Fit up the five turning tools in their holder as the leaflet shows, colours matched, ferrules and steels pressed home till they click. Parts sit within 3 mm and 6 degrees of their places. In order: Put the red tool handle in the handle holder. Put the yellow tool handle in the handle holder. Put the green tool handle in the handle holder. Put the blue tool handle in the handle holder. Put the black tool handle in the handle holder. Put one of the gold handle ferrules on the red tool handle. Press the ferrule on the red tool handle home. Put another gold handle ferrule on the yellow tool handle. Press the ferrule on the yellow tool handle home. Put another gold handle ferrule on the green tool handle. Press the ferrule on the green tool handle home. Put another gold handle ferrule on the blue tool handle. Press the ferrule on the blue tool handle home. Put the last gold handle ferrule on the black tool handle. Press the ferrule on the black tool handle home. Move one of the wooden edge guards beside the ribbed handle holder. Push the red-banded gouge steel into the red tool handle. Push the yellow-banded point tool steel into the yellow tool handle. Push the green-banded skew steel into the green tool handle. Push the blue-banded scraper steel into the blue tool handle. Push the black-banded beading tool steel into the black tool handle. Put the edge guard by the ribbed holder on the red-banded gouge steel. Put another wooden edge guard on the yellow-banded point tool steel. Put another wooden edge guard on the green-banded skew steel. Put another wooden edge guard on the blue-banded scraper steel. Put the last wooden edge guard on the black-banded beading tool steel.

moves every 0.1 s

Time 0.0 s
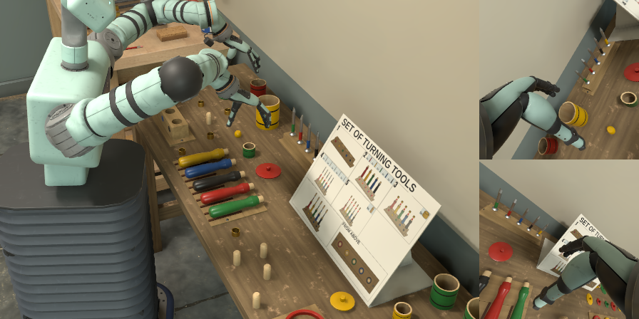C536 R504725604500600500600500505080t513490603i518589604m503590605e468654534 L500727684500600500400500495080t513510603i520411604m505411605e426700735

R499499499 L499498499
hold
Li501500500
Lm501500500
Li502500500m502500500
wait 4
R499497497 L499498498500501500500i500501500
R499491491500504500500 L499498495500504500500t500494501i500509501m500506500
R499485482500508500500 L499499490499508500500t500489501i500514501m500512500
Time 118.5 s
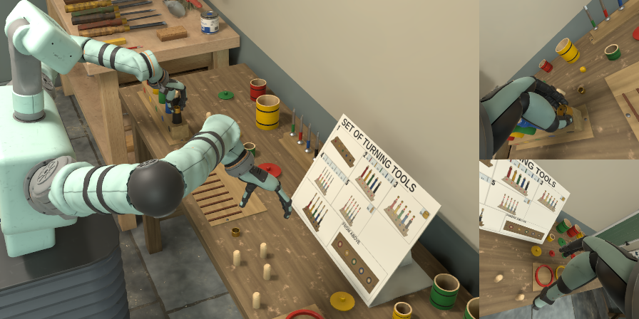C536 R512722513500600500597500474080t513490603i518589604m503590605e464659450 L450748668500600500431500427015t513477604i520450606m505448605e363701677

L488459532500499500500
L487464536500499500500
L486469539500499500500
L485475542500498500500
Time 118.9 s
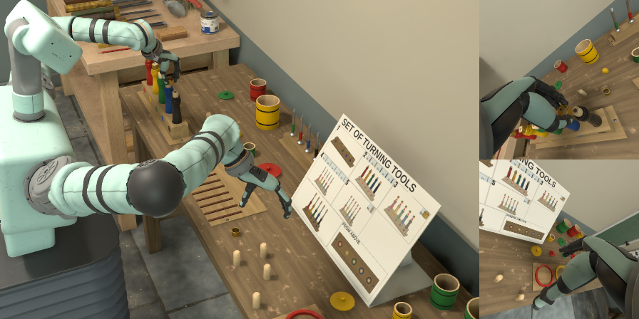C536 R512722513500600500597500474080t513490603i518589604m503590605e464659450 L445732684500600500432500427015t513477604i520450606m505449605e354689675

L483482545
L482489547501499500500
L482496547501498500500
L484507544501498500500t500487497i499507498m500504499
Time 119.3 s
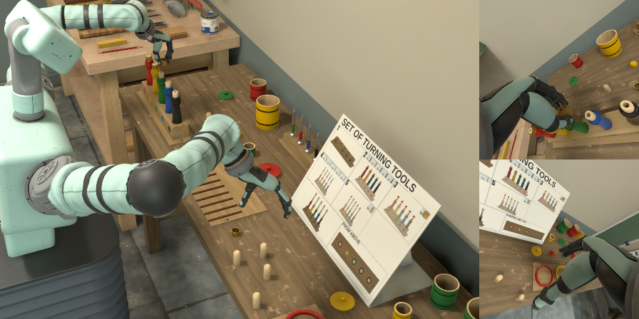C536 R512722513500600500597500474080t513490603i518589604m503590605e464659450 L439727702500600500433500425015t513477604i520450606m505449605e349684673

L486517538501498500500
L491521524
L495520510
L497511502m500506498
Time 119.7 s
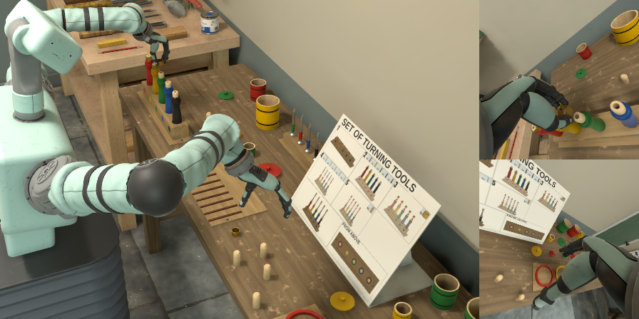C536 R512722513500600500597500474080t513490603i518589604m503590605e464659450 L434736717500600500435500424015t512477604i520450606m505448605e348687674

L499503499
hold
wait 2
L499498499
L499498498
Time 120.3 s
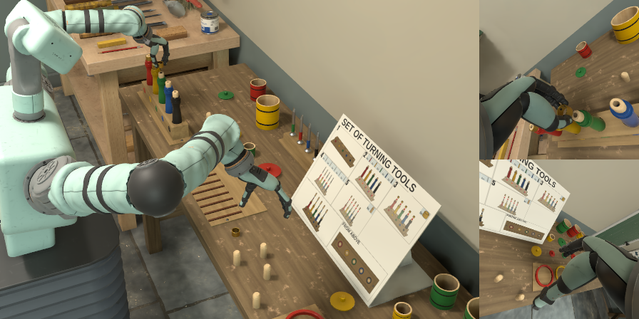C536 R512722513500600500597500474080t513490603i518589604m503590605e464659450 L434737717500600500435500424015t512477604i520450606m505448606e348687674

hold
hold
hold
L499499499
L499501498
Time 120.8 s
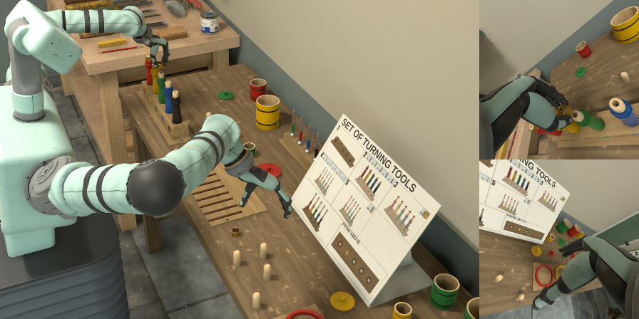C536 R512722513500600500597500474080t513490603i518589604m503590605e464659450 L434738717500600500435500424015t512477604i520450606m505448606e348687674

L500503498t503488497m500506497
L500504499
L500504499
L499504498
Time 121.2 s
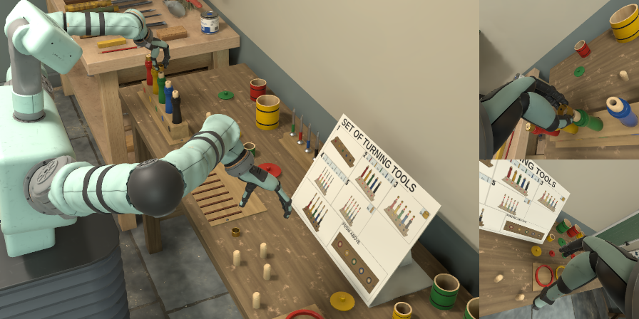C536 R512722513500600500597500474080t513490603i518589604m503590605e464659450 L434740717500600500435500424015t513477604i520450606m505449605e349688674

L499504498
L499503499
L500503499
L500503498
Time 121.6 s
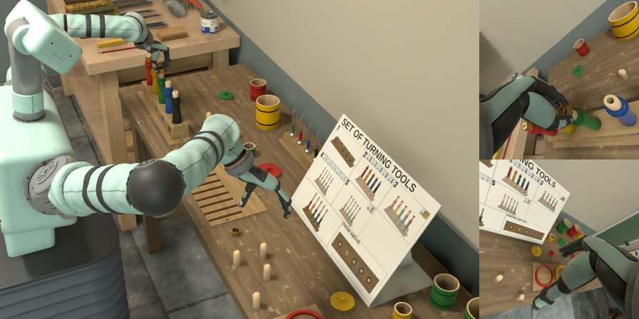C536 R512721513500600500597500474080t513490603i518589604m503590605e464659450 L434742716500600500435500424015t513477604i520450606m505449605e349689674

L499502499
L499502499
L499502499
L499503499
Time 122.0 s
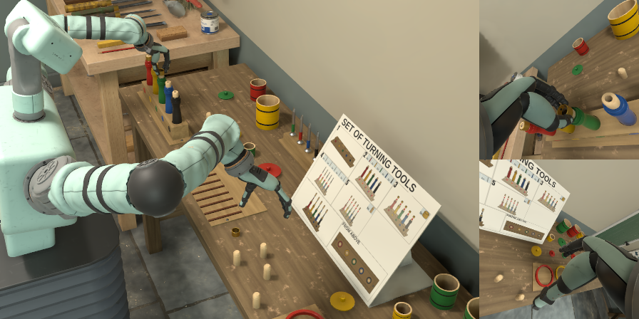C536 R512722513500600500597500474080t513490603i518589604m503590605e464659450 L434744716500600500435500424015t513477604i520450606m505449605e349690674

L499504499
L499504499
L499502499t500487497
hold
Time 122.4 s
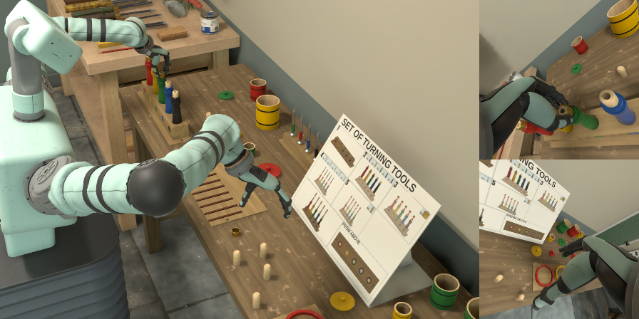C536 R512722513500600500597500474080t513490603i518589604m503590605e464659450 L434746716500600500435500424015t513477604i520450606m505449605e349691675

hold
Lt501490497i499505498m500504498
Lt501497499i500502499m500502499
Lt501501500i500499500m500499500
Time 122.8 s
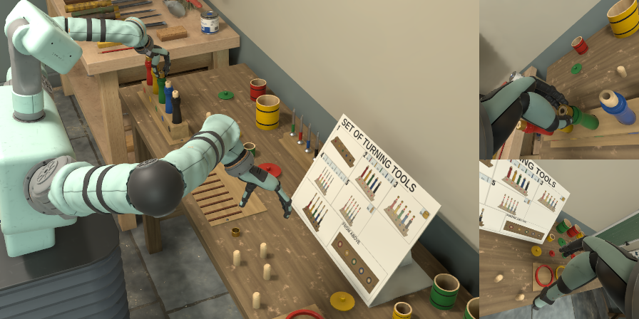C536 R512722513500600500597500474080t513490603i518589604m503590605e464659450 L434746716500600500435500424016t512478604i520450606m505448605e349691675

Lt501501500i500498500m500499500
Lt500502500i500498500m500498500
Lt500502500i500497500m500498500
Lt500504500i500496500m500496500
Lt500502500
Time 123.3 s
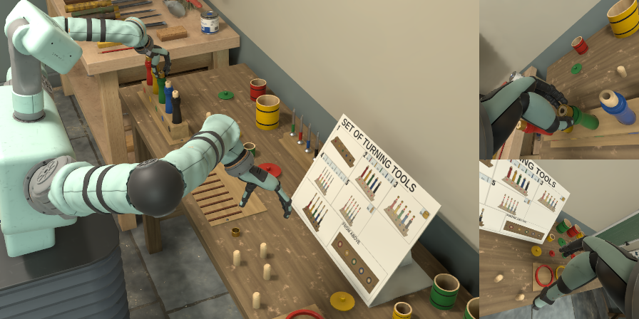C536 R512722513500600500597500474080t513490603i518589604m503590605e464659450 L434746716500600500435500424022t513481605i521446606m505446605e349691675

Lt500499500i499495500m500497500
Li499497500
hold
L499496499
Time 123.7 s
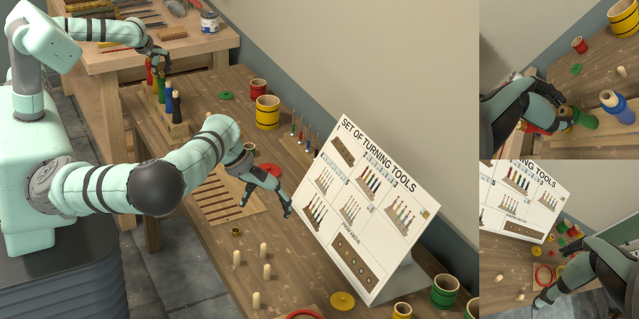C536 R512722513500600500597500474080t513490603i518589604m503590605e464659450 L434746716500600500435500424025t513480605i520442606m505443605e349691675

L499492498t500499500
L498490498
L498491497t500497500i500504500m500503500
L498493497t500494500i500506500m500505500
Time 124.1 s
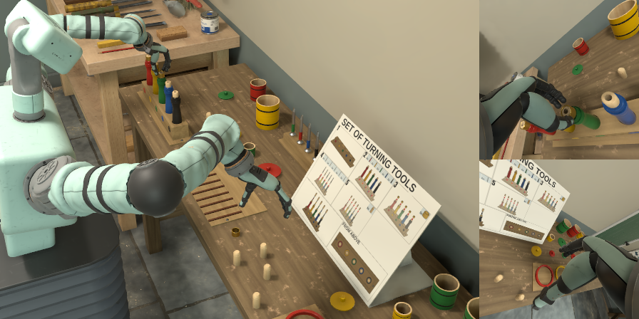C536 R512722513500600500597500474080t513490603i518589604m503590605e464659450 L434743716500600500435500424024t513479605i520442606m505443605e348689674

hold
Lt500497499i500503499m500501499
L500499499t501488497i499507498m500506498
L500501499t500498499i500502499m500501499
